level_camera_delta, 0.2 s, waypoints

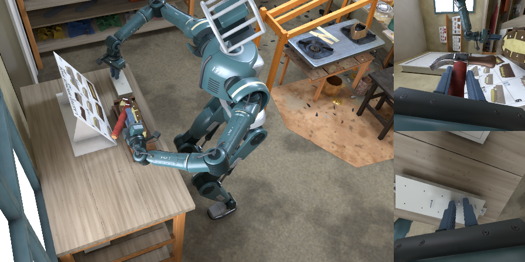R -331 1436 1548, -4 100 -2, -81 -2 59, 16. L -205 1237 1108, -37 -16 92, -26 96 6, 29. Base. Camera 1476, 5 77 64, 100 -7 0

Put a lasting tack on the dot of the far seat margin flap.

R501493500500500501500 L500500500501500500471 B500500500
